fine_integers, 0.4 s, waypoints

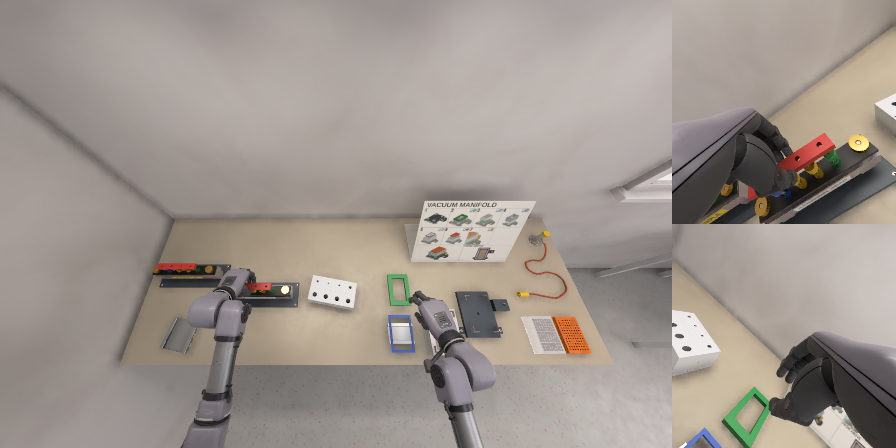R 324 -256 207, 33 9 -94, 91 24 34, 29, tips 15 25 124, 22 69 125, 5 69 125, -11 40 66, -27 37 59. L 403 297 175, 2 -3 -100, -100 1 -2, 17, tips 15 -30 125, 22 -62 126, 5 -62 125, -12 -43 55, -28 -40 51. Base. Head 0 62. Camera 224 0 968, 47 0 -88, 0 -100 0
32427,-25626,20738,17696,23008,4043,2924,1494,2484,12418,2244,6897,12542,500,6920,12507,-1133,4032,6562,-2702,3745,5910,40306,29742,17466,22001,-22289,605,1719,1460,-3008,12454,2178,-6212,12578,500,-6242,12490,-1176,-4259,5546,-2772,-4003,5092,0,0,0,-14,10807

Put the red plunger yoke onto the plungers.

32414,-25585,20730,17698,23024,4061,2949,1496,2494,12419,2233,6898,12478,500,6988,12519,-1151,4030,6572,-2726,3721,5894,40334,29227,17066,21850,-21925,220,273,1657,-4502,12047,2085,-5369,12333,500,-5658,12217,-1165,-4263,5539,-2730,-3928,5144,-13,10,4,-16,10807
